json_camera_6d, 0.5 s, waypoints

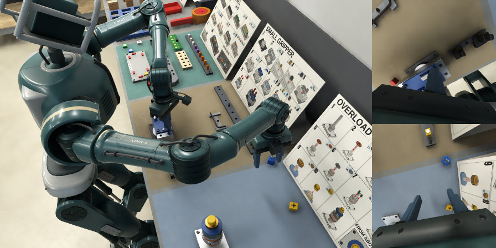R 254 114 1055, 7 72 69, 96 -23 14, 63. L -67 2 1223, 7 71 70, -52 62 -59, 0. Base. Camera 938, -7 -72 -69
{"right": {"position": [0.254, 0.114, 1.055], "rotation": [-0.258, -0.651, 0.714, 0.963, -0.231, 0.138], "gripper": 0.063}, "left": {"position": [-0.067, 0.002, 1.223], "rotation": [0.851, 0.321, -0.415, -0.520, 0.621, -0.586], "gripper": 0.000}, "base": [0.000, 0.000, 0.000]}

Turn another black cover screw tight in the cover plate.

{"right": {"position": [0.255, 0.114, 1.055], "rotation": [-0.258, -0.651, 0.713, 0.963, -0.230, 0.139], "gripper": 0.063}, "left": {"position": [-0.065, 0.006, 1.225], "rotation": [-0.179, 0.689, -0.703, -0.981, -0.075, 0.177], "gripper": 0.000}, "base": [0.000, 0.000, 0.000]}
